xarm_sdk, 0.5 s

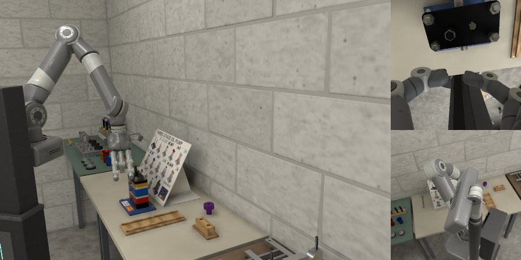R 203 -331 169, 0 -1 -100, -86 -52 0, 20, tips 0 -23 158, 30 124 158, 0 20 160, -30 124 158. Base. Camera -1094 -1044 645, 94 27 -21, 27 -96 -3
arm.set_servo_cartesian([202.7, -330.6, 168.6, 179.7, -0.4, -59.0])
arm.set_gripper_position(112)
arm.move_thumb(0.0, -23.1, 157.8)
arm.move_index(30.3, 123.9, 157.8)
arm.move_middle(0.0, 20.2, 159.8)
arm.move_ring(-30.3, 124.0, 157.7)
base.move(0.0, 0.0, 0.0)

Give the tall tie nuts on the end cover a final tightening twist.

arm.set_servo_cartesian([248.2, -342.7, 142.7, 180.0, 0.1, -65.8])
arm.set_gripper_position(106)
arm.move_thumb(0.0, -23.6, 157.9)
arm.move_index(30.3, 125.2, 157.2)
arm.move_middle(0.0, 20.1, 159.9)
arm.move_ring(-30.3, 125.0, 157.5)
